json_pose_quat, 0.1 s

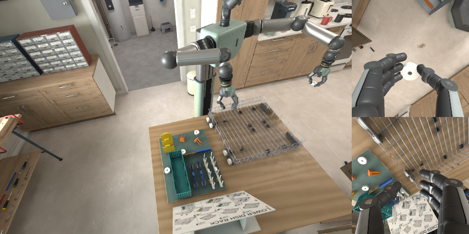R 469 -342 302, 28 0 -96, 73 65 22, 35, tips 0 -27 144, 23 26 146, 0 25 146, -23 26 146. L 626 464 167, 4 2 -100, -98 -18 -4, 25, tips 0 21 144, 23 -16 145, 0 -21 147, -23 -21 146. Base. Camera 890 -940 1014, -59 31 -75, 56 82 -10
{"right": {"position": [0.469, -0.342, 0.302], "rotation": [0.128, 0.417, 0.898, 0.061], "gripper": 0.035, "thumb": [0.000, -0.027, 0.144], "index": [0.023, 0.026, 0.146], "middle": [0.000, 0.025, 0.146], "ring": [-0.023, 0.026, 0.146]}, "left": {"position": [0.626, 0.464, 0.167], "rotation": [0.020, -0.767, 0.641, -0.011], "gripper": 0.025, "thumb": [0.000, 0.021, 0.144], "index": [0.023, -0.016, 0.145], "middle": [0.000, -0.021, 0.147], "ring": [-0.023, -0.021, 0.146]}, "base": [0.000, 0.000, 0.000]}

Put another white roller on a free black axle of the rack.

{"right": {"rotation": [0.128, 0.416, 0.898, 0.062], "thumb": [0.000, -0.027, 0.145]}, "left": {"position": [0.625, 0.463, 0.167], "rotation": [0.020, -0.767, 0.641, -0.010], "gripper": 0.010, "thumb": [0.000, 0.012, 0.141], "middle": [0.000, -0.014, 0.144], "ring": [-0.023, -0.013, 0.144]}}
